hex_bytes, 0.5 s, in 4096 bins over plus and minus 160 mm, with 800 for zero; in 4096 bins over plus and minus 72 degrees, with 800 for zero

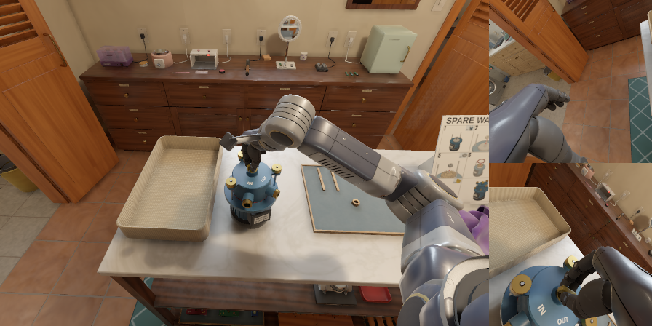R 23 420 419, -1 100 1, -34 -1 94, 2, tips 15 39 124, 23 56 125, 7 56 125, -10 43 56, -22 42 51. L -492 335 180, 0 100 0, 53 1 -85, 96, tips 15 12 123, 21 -106 124, 4 -106 125, -13 -107 122, -28 -104 102. Base. Head -12 45. Camera 643, 1 70 71, 100 -1 0

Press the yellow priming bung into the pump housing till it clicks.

80B8107FE800800800FFF800800800800800800800800800800800800800800800800800800800800800000800800800800800800800800800800800800800800800800800800800800
